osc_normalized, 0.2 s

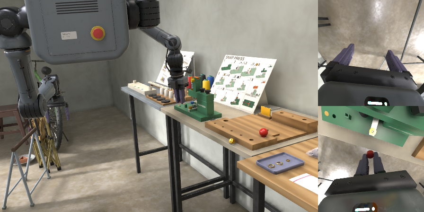R 270 -419 898, 7 -9 -99, -75 -66 0, 18. L 469 221 821, 0 0 -100, 0 100 0, 94. Base. Camera -1126 -71 1268, 95 -16 -26, -19 -98 -7

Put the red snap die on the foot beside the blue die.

[0.310, 0.016, -0.030, 0.025, 0.063, 0.191, 0.99, 0.000, 0.000, 0.000, 0.000, 0.000, 0.000, -1.00, 0.000, 0.000, 0.000]
